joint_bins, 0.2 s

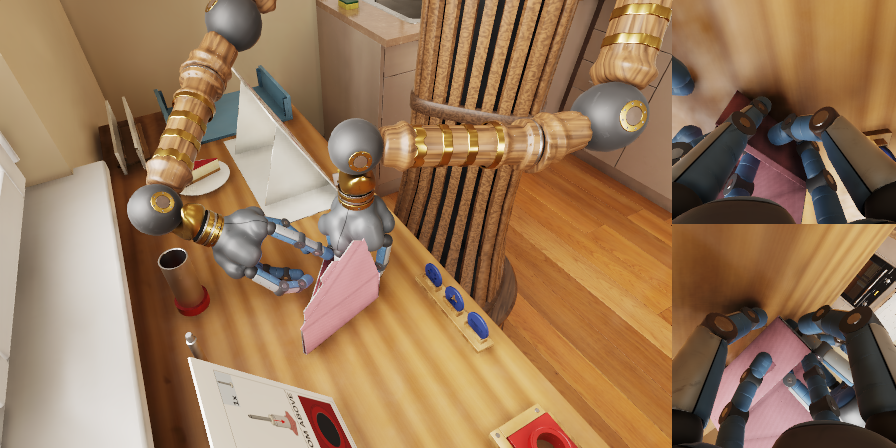R joints 38 51 -85 51 104 -91 -107, 634 -167 50, -45 64 -63, -22 60 77, 68, tips 0 -39 187, 35 0 178, -1 49 192, -34 0 179. L joints 12 33 -68 84 31 -97 53, 591 -75 29, -1 0 -100, -100 6 1, 4, tips 0 -10 159, 26 -9 188, 0 -34 185, -32 -2 189. Torso joints 548. Base. Camera 1064 135 646, -64 -34 -69, -44 90 -4

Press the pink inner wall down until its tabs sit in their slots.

128 128 128 128 128 128 128 70 128 128 128 128 128 128 128 128 128 128 128 128 128 128 128 128 128 128 128 4 128 127 125 128 128 128 127 124 128 128 128 128 128 128 128 128
